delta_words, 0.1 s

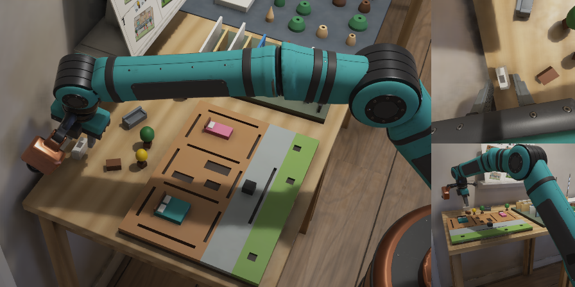R -242 1014 890, -12 97 23, 92 19 -33, 36. Camera 1830, 4 75 66, 100 -5 0

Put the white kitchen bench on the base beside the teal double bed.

R left 2 down 15 away 1 tipaway 0
